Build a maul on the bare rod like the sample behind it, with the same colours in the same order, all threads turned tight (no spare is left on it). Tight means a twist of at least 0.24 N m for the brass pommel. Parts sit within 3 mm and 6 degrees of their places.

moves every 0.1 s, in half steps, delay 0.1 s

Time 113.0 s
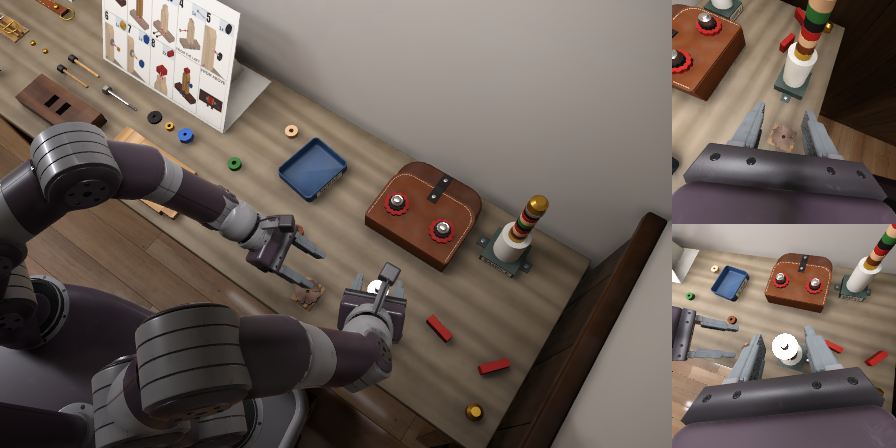C566 R509717318514573567598500480056e464617269 L480744332567569474464500407053e413642333

hold
R491498476
R487498447e500490485
R487502420
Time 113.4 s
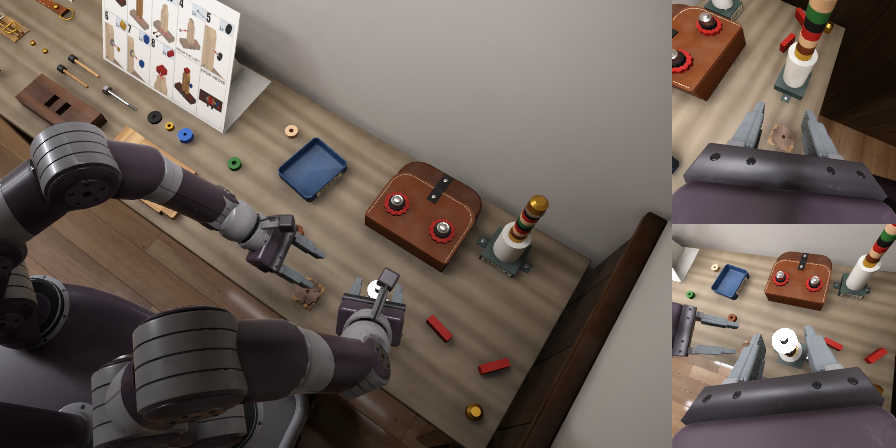C566 R508717314514573567598500480056e463617268 L480744332567569474464500407053e413642333

R492512407500502500500
R518532410498514501500
R546550424498526501500
R568562438498534501500
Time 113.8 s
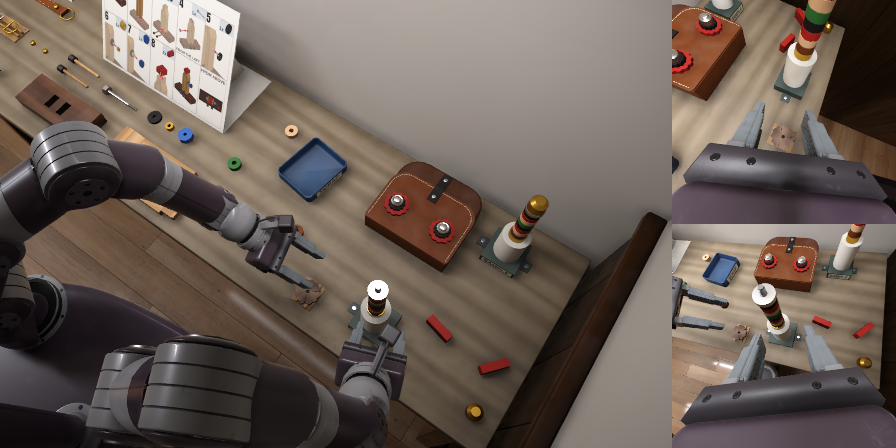C566 R510722296518573566596500473056e467617262 L480744332567569474464500407053e414642334

R577568447498538501500 L498500501
R579570452499538498500
R578570453499540498500
R577568451499540498500
